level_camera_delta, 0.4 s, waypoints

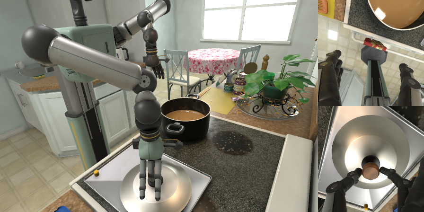R -46 471 442, 1 100 0, -10 0 -99, 38, tips 0 -29 145, 23 102 129, 0 27 147, -23 98 133. L -49 331 966, 0 100 0, -42 0 -91, 126, tips 0 76 145, 23 -74 147, 0 -74 147, -23 -74 147. Base. Camera 550, -3 45 89, 100 6 0

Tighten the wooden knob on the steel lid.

R500500499500543500483t500507498i500497503m500491498r500502498 L500500500500500500500 B500500500
